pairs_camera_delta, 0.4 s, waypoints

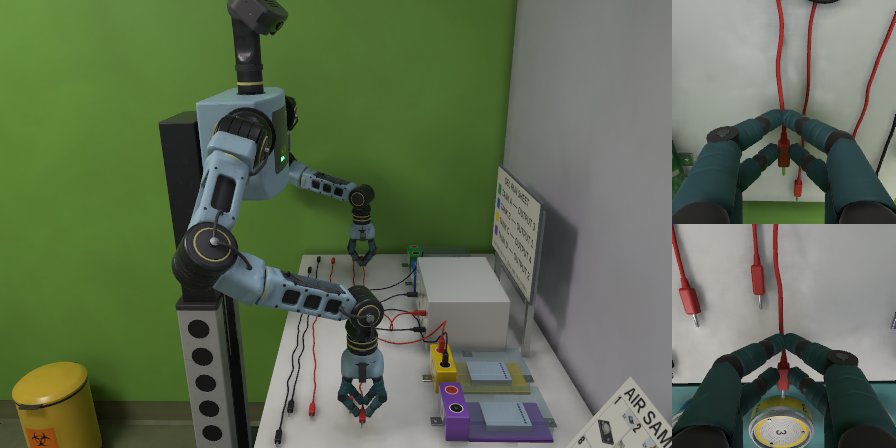R 54 364 1046, 3 94 34, 100 -1 -5, 0, tips 19 -4 130, 19 6 132, -19 10 131, -19 -12 130. L 86 119 1720, 2 94 35, -100 1 2, 0, tips 19 4 131, 19 -7 131, -19 -11 130, -19 11 130. Base. Camera 763, -2 -94 -34

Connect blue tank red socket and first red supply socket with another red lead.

R: position x=+7 y=-28 z=+25 rotation rx=+0.1 ry=-3.6 rz=-2.3 thumb thumb_x=+0 thumb_y=+31 thumb_z=-24 index index_x=+0 index_y=-45 index_z=-43 middle middle_x=+0 middle_y=-44 middle_z=-38 ring ring_x=+0 ring_y=+43 ring_z=-37 | L: position x=+21 y=-25 z=-15 rotation rx=-2.7 ry=-3.6 rz=-5.6 thumb thumb_x=+0 thumb_y=-31 thumb_z=-24 index index_x=+0 index_y=+45 index_z=-42 middle middle_x=+0 middle_y=+42 middle_z=-36 ring ring_x=+0 ring_y=-42 ring_z=-36 | base forward=+0 left=+0 turn_left=+0.0
